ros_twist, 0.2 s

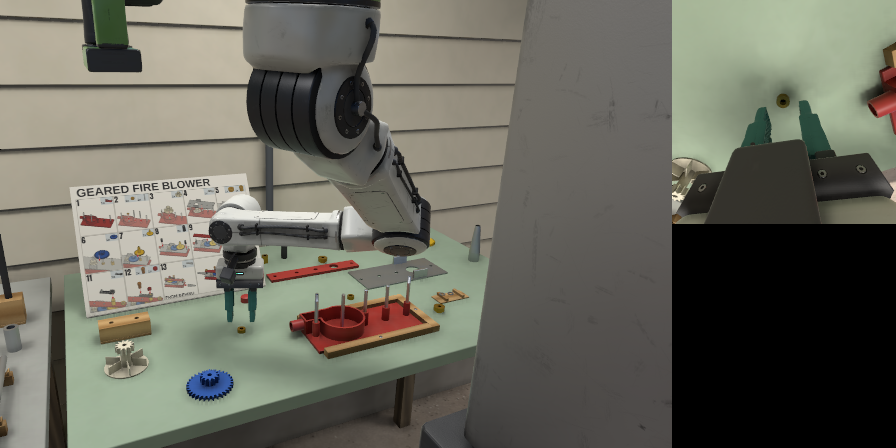R 761 -40 44, 0 0 -100, -37 -93 0, 36. Base. Camera -208 242 609, 84 -43 -33, -45 -89 4

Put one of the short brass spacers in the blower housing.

twist: {linear: {x: 0.001, y: 0.001, z: -0.006}, angular: {x: 0.00, y: 0.00, z: -0.11}}
gripper: {position: 0.036}
cmd_vel: {linear: {x: 0.000, y: 0.000}, angular: {z: 0.00}}
